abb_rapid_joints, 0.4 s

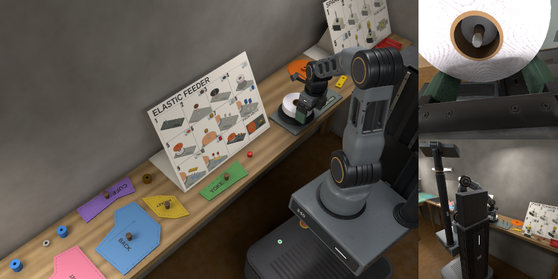R joints 115 7 129 0 44 -33, -79 -302 863, 1 1 -100, -99 -14 -1, 89. Torso joints 398. Base. Camera 826 333 1906, -39 -53 -75, -81 58 0
MoveAbsJ [114.8,7.1,129.0,0.1,44.4,-32.9], vmax, fine, tool0;
g_MoveTo 89.2;
Set_torso [397.9];
Set_base [0.0,0.0,0.0];

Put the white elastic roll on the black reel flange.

MoveAbsJ [114.8,8.4,129.5,0.2,42.5,-33.0], vmax, fine, tool0;
g_MoveTo 79.3;
Set_base [-0.1,0.0,0.0];
